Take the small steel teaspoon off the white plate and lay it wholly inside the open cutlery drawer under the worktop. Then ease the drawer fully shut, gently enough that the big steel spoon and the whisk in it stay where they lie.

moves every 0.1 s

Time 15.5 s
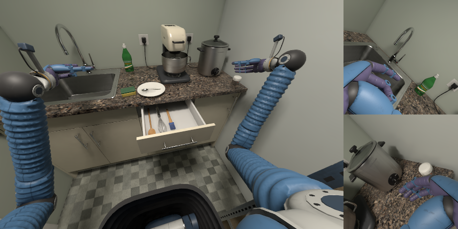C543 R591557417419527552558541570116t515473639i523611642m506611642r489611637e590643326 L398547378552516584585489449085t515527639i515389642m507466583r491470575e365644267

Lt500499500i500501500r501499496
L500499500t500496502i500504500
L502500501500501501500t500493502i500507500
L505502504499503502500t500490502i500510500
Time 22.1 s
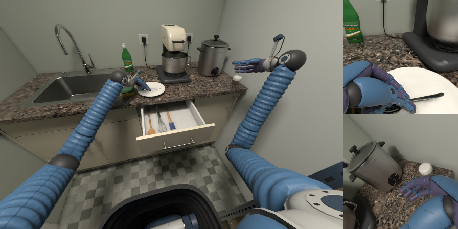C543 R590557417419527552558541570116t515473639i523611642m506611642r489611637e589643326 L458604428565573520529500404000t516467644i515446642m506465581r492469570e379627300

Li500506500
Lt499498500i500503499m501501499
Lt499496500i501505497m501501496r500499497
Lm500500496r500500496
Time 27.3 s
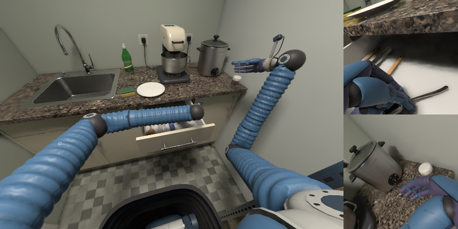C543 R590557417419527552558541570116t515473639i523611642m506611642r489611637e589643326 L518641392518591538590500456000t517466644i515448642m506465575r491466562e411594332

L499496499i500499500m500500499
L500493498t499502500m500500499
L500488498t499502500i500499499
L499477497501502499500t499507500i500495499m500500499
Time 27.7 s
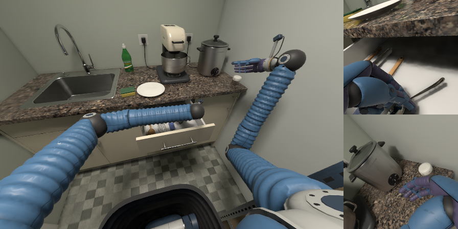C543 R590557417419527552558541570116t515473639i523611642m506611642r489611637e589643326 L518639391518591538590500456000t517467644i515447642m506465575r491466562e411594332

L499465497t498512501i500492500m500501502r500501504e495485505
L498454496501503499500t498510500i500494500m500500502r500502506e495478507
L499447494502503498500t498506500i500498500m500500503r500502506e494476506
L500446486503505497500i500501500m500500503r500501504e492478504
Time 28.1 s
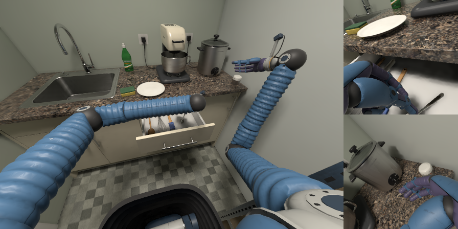C543 R590556416419527552558541570116t515473639i523611642m506611642r489611637e589643326 L518621390522589539588499452007t517475644i515440642m506466578r492468568e408585334

L501450476503507497500m500500503r500500503e490482502
L502462463504509497500e488490500
L504474453505510496500t499501499m500499502r500500501e488498497
L505487447505510495500e489507495
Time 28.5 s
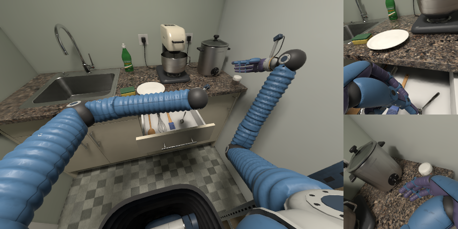C543 R590557417419527552558541570116t515473639i523611642m506611642r489611637e589643326 L520605376531586541581498442006t517475644i515440642m506466580r492468570e402580334

L506495444505510495500e491510495
L506501443505510495500e493512495
L506501444505510495500e495510496
L506501444505511495500e497511496
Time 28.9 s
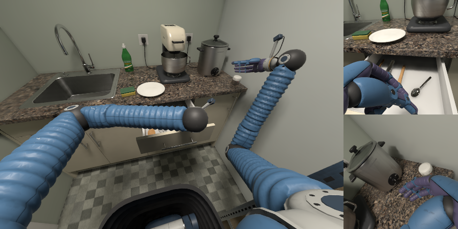C543 R590556417419527552558541570116t515473639i523611642m506611642r489611637e589643326 L523604353544579542572498430004t517473644i515440642m506466580r492468570e399584332

L506502444505511495500e500512496
L506505444504510496500m500499502e502511498
L506510447504510496500e504513497
L505523457504508496500e501519494
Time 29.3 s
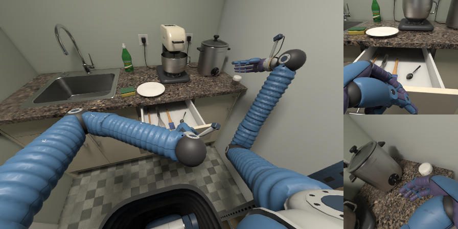C543 R590556417419527552558541570116t515473639i523611642m506611642r489611637e589643326 L527607329555573540560499420005t517472644i515440642m506466580r492468570e400588331

L503536470503506497500e498522491
L501544483e493536484
L499547493e489559471
L499547498e486573459
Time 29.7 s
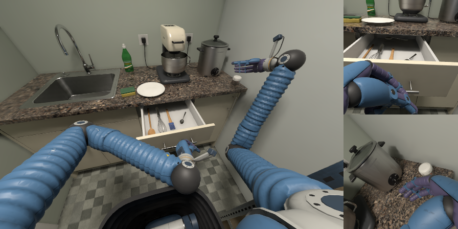C543 R590557417419527552558541570116t515473639i523611642m506611642r489611637e589643326 L528625321559571539556500417005t517472644i515440642m506466581r492468570e398605324

L499544499e486571453
L499534501t499504498e488553459
L498525504e489528475
L497514508
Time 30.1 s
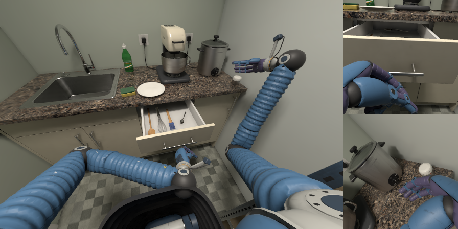C543 R590556417419527552558541570116t515473639i523611642m506611642r489611637e589643327 L528640322559571539556500417003t517471644i515440642m506466581r492468570e394627309

L496506511
L496501513
L496499514e492493502
L495498518e490491503
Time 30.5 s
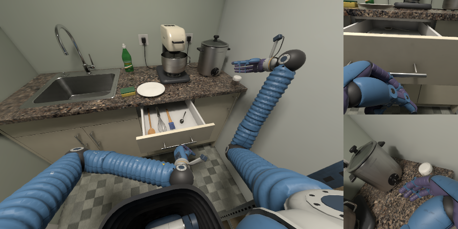C543 R590557417419527552558541570116t515473639i523611642m506611642r489611637e589643326 L526642328559571539556500417001t517470644i515443642m506465581r492468570e390626308

L493498525e488490502
L491498533e484487502
L490498539i500497501e483485503
L489498541e483484503
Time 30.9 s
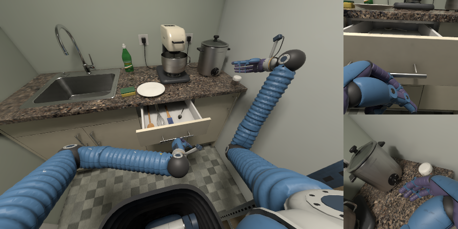C543 R590557417419527552558541570116t515473639i523611642m506611642r489611637e589643327 L524642340558571540556500417001t517470644i515443642m506465581r492468570e385621309

L488498542i500497501e484485503
L489498542t498506499e486485503
L489498542i499497500e488486502
L488498542e489486503
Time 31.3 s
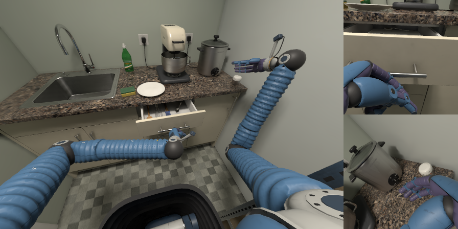C543 R590556417419527552558541570116t515473639i523611642m506611642r489611637e589643326 L519642358558571540556500417002t517471644i515442642m506465581r492468570e380615310

L488498542e491487503
L488498543e493488504
L488498543i500496501e494488504
L488498541e496489504
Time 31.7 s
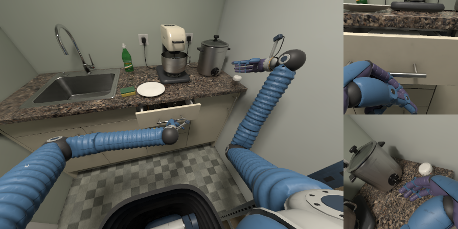C543 R590556417419527552558541570116t515473639i523611642m506611642r489611637e589643326 L515642375558571539556500417003t517471644i515441642m506465581r492468570e377610311

L489498539i500497500e497489504
L490497535e499491504
L491497530e500493504
L493498524e500494504
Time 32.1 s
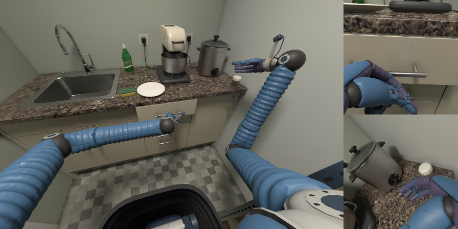C543 R590557417419527552558541570116t515473639i523611642m506611642r489611637e589643326 L511643390558571539556500417003t517471644i515441642m506465581r492468570e376606313

L494498519
L495497513
L497497509i499498501
L497498507
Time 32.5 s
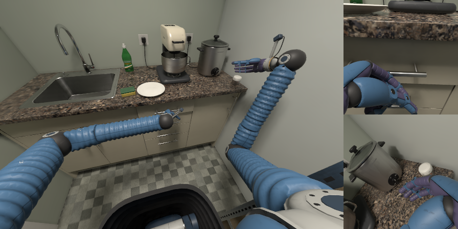C543 R590557417419527552558541570116t515473639i523611642m506611642r489611637e589643326 L510642396559571539556500417004t517471644i515439642m506465581r492468570e376605314

L498498506i500501500
L498498505i500502499
L498498505i500503499
L498498505i500502500
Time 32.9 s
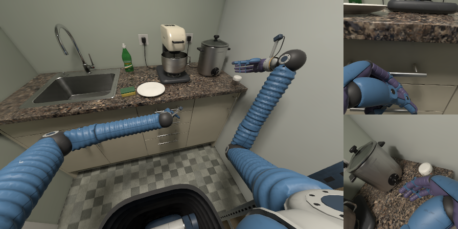C543 R590556417419527552558541570116t515473639i523611642m506611642r489611637e589643326 L509642399559571539556500417003t517471644i515441642m506465581r492468570e376605314

L498498506e502496503
hold
Li500496501
Li500493501
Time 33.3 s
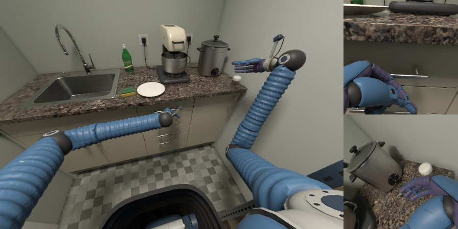C543 R590557417419527552558541570116t515473639i523611642m506611642r489611637e589643326 L509642400558570541557501418001t517471644i515446642m506465581r492468570e377604315

hold
R499498499 Li501492501
Lt499502498i501494502
L500499500t499505499i501490502
L501498497t498510499i500485502
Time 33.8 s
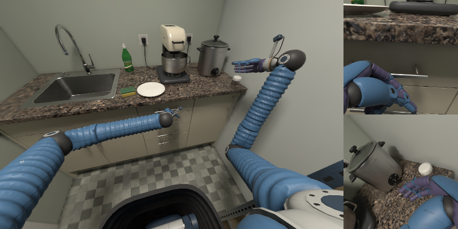C543 R590557417419527552558541570116t515473639i523611642m506611642r489611637e589643326 L509642399558570541557501418001t517470644i516443642m506465581r492468570e377605314

L502496489t498515498i500481500
L503494479t499516498i500479499e497500499
L502489469t499517498i500487499e494499497
L499482463t499519498i500495500e491498496
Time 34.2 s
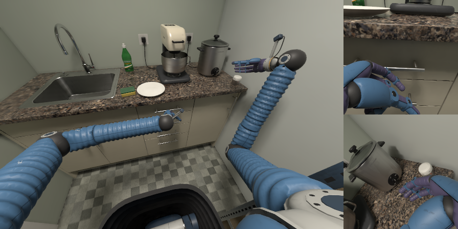C543 R590557417419527552558541570116t515473639i523611642m506611642r489611637e589643326 L510639390559571540556500417024t517482644i516421642m506466582r492468570e375605313

L496478466i499501500e490496496
L495479472e491495497
L495482480i500502500e493495498
L496488487
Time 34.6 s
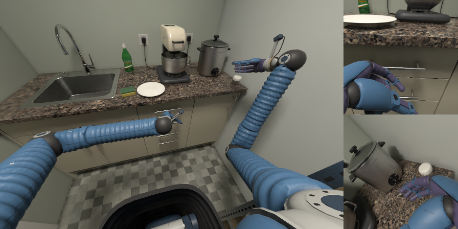C543 R590556417419527552558541570116t515473639i523611642m506611642r489611637e589643326 L508632379559571539556500417032t517491644i515423642m506465582r492468570e371602312

L498494493
L499496497m500500499
hold
hold
Lt498503499m501500499
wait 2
Lm500500499
